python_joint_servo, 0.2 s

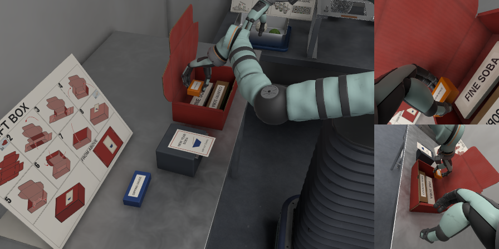R joints 39 71 -24 118 105 -77 18, 458 -237 973, 0 1 -100, 64 77 0, 49, tips 13 9 105, 17 70 105, 3 70 105. L joints 73 20 -61 78 55 -102 89, 600 9 904, 10 24 -97, -99 11 -8, 35, tips 13 -12 104, 18 -60 105, 3 -60 105. Torso joints 245. Base. Camera 363 893 1556, 22 -71 -67, -96 -28 -1
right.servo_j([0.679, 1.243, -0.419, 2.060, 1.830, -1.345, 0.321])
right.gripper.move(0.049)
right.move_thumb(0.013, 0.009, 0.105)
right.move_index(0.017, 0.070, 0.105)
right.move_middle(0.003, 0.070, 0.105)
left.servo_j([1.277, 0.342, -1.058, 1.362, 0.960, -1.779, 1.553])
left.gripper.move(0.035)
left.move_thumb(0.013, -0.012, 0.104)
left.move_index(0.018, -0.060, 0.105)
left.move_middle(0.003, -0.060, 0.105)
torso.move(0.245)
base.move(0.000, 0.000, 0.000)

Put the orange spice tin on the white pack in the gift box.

right.move_index(0.017, 0.071, 0.105)
right.move_middle(0.003, 0.071, 0.106)
left.servo_j([1.248, 0.323, -1.088, 1.319, 0.900, -1.709, 1.540])
left.gripper.move(0.020)
left.move_thumb(0.015, -0.034, 0.100)
left.move_index(0.017, -0.048, 0.102)
left.move_middle(0.004, -0.051, 0.103)
